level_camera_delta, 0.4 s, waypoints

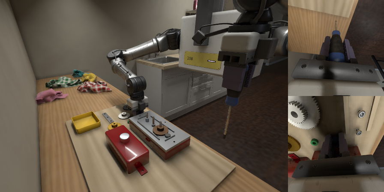R -42 397 657, 0 100 0, 82 0 57, 17. L 206 110 317, 0 100 0, 82 0 57, 29. Base. Camera 427, -1 40 92, 100 3 0

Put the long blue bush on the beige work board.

R500504500500500501511 L500500500500500500472 B500500500
